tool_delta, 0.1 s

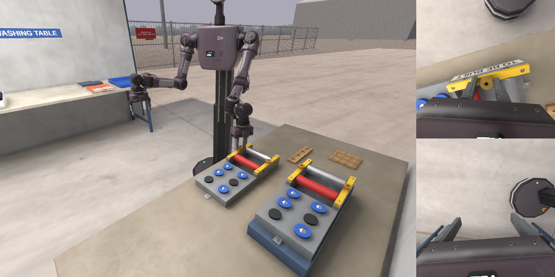R -448 453 1220, 0 100 0, 69 0 72, 110. L 172 538 890, -1 100 0, 93 1 38, 36. Base. Camera 619, 0 48 88, 100 0 0

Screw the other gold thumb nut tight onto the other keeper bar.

R500500500 L500500500499499496479
